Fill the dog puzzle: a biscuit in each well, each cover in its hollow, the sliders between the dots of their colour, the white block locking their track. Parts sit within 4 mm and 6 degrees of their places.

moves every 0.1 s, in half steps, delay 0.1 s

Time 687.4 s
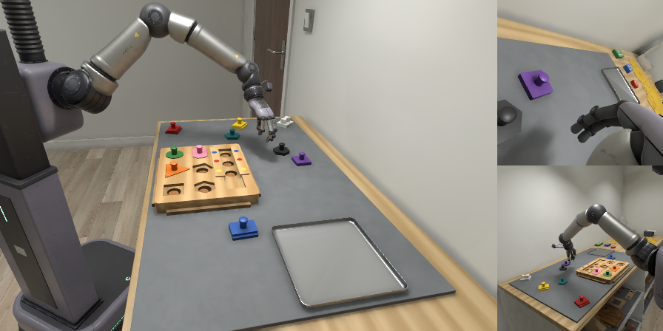C529 R514590468500600500554500416041t513513604i520566605m505566605r491533555e433512480

R561510538500462498500
R541516527502472498500
R525518517502484500500
R510514508
hold
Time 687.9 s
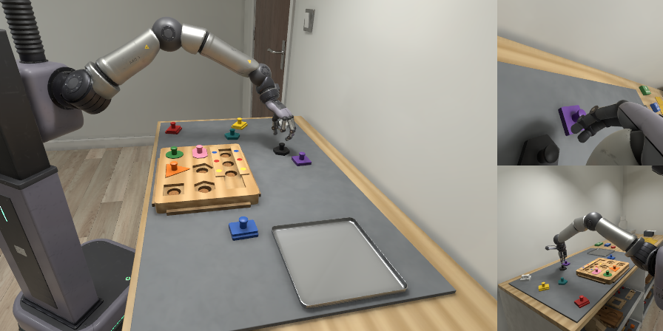C529 R527593476500600500573500432041t513513604i520566605m505566605r491533555e440520478

R498500500500498498500
hold
R498496500
hold
hold
R498512500t500509500i500492500m500491500
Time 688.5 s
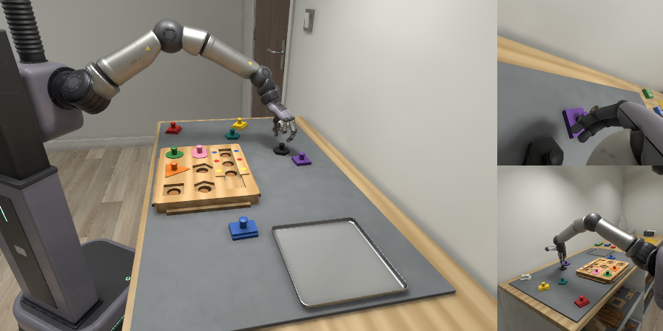C529 R528594476500600500575500433041t513513604i520566605m505566605r491533555e440521478

R498524498t500512500i500488500m500488500
R498534498t500512500i500488500m500487500
R498534498t500509500i500495500m500494499
R498530500t500502500i500495500m500495499
R498524498m500498500
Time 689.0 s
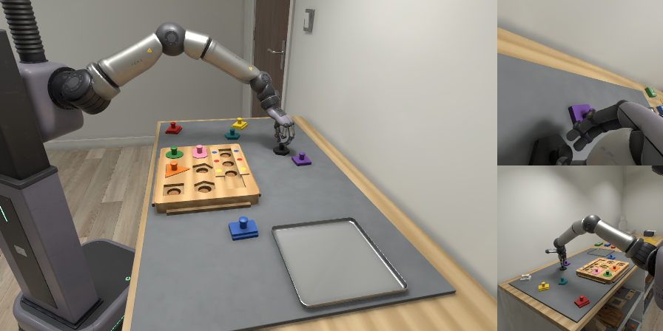C529 R528599476500600500575500433015t513525604i520554605m505553605r491533555e442523479

R498518498t500502499i499498500m500498500
R498510500t500504498r500501498
Rt500504499i500499499m500497499r500500498
Rr500500498
R498498500i500498499r500500498
